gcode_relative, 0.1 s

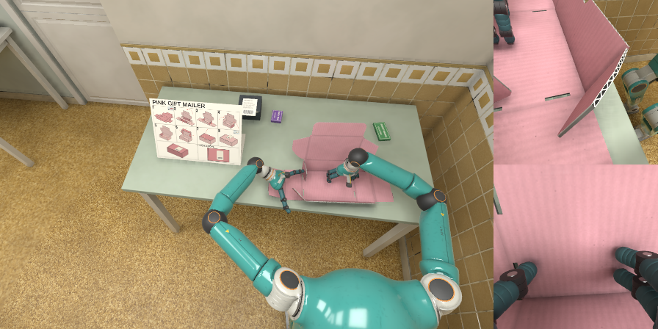R 595 -50 20, 12 3 -99, 1 100 3, 75, tips 0 -47 145, 12 46 147, -12 45 146. L 516 152 35, -24 -79 -56, -95 30 -1, 126, tips 0 102 125, 12 -102 128, -12 -102 129. Base. Camera -15 318 1174, 51 5 -86, 4 -100 -3

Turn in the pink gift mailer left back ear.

T1 G91 G1 X0.0 Y0.0 Z0.0 A0.0 B0.0 C0.0 S59.8
T2 G91 G1 X9.2 Y11.7 Z0.7 A-0.3 B0.0 C1.7 S126.1
